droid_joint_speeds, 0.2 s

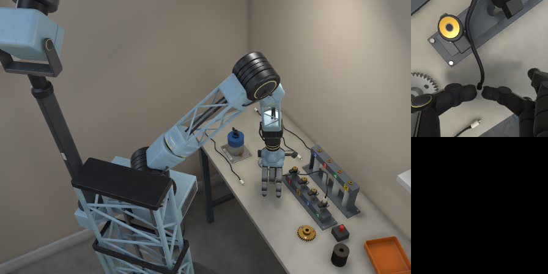R joints 60 45 26 122 122 -30 5, 464 -352 68, -8 -8 -99, -98 -15 10, 6, tips 0 -16 157, 30 95 177, 0 13 159, -30 95 176. Torso joints 635. Base. Camera -742 -605 1523, 65 31 -70, 36 -93 -7

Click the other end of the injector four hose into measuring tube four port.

[0.40, -0.25, 0.22, 0.03, 0.28, -0.19, -0.50, 1.00, 0.000, 0.000, 0.000, 0.000, 0.000, 0.000, 0.000, 0.000, 0.000, 0.000, 0.000, 0.000, -0.002, 0.000, 0.000, 0.00]
